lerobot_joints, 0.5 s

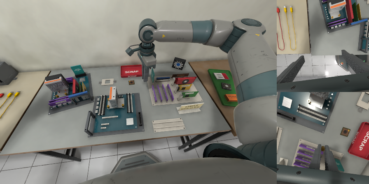R joints 94 35 -91 112 -87 91 -20, 554 -141 128, 0 -1 -100, 99 12 0, 12. L joints -2 116 15 113 -61 90 -151, 426 492 307, 0 0 -100, 3 -100 0, 128. Torso joints 622. Base. Head -12 52. Camera 128 -14 561, 60 -12 -79, -20 -98 0
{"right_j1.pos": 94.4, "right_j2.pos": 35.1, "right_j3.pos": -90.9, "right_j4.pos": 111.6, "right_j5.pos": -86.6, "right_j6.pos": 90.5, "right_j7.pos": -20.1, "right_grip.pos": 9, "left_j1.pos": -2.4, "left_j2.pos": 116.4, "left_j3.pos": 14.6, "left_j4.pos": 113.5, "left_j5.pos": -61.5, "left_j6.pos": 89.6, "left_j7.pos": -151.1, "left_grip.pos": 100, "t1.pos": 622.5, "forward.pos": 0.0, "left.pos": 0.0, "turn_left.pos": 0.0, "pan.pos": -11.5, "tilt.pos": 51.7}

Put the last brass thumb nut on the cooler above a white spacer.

{"right_j1.pos": 91.8, "right_j2.pos": 19.6, "right_j3.pos": -92.2, "right_j4.pos": 111.7, "right_j5.pos": -89.1, "right_j6.pos": 87.9, "right_j7.pos": -13.9, "right_grip.pos": 0, "left_j1.pos": -2.4, "left_j2.pos": 116.5, "left_j3.pos": 14.7, "left_j4.pos": 113.5, "left_j5.pos": -61.3, "left_j6.pos": 89.6, "left_j7.pos": -151.1, "left_grip.pos": 100, "t1.pos": 621.2, "forward.pos": 0.0, "left.pos": 0.2, "turn_left.pos": 0.0, "pan.pos": -11.5, "tilt.pos": 51.7}
